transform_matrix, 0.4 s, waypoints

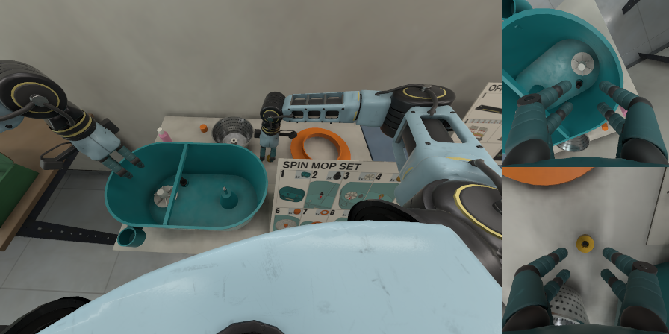R 452 -187 53, -1 0 -100, -93 36 1, 48, tips 19 -32 131, 19 32 131, -19 32 131, -19 -32 131. L 418 232 224, -3 -3 -100, 79 61 -4, 38, tips 19 27 131, 19 -27 131, -19 -27 131, -19 27 131. Base. Camera 116 -19 612, 46 -14 -88, -29 -96 0
right matrix: -0.359 -0.933 -0.009 0.452 -0.933 0.359 0.004 -0.187 -0.001 0.010 -1.000 0.053; gripper: 0.048; thumb: 0.019 -0.032 0.131; index: 0.019 0.032 0.131; middle: -0.019 0.032 0.131; ring: -0.019 -0.032 0.131
left matrix: -0.608 0.793 -0.031 0.418 0.794 0.607 -0.032 0.232 -0.006 -0.044 -0.999 0.224; gripper: 0.038; thumb: 0.019 0.027 0.131; index: 0.019 -0.027 0.131; middle: -0.019 -0.027 0.131; ring: -0.019 0.027 0.131
base: 0.000 0.000 0.000

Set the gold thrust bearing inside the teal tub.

right matrix: -0.359 -0.933 -0.003 0.452 -0.933 0.359 0.002 -0.186 -0.001 0.003 -1.000 0.051
left matrix: -0.607 0.793 -0.038 0.426 0.794 0.607 -0.029 0.256 0.000 -0.048 -0.999 0.251
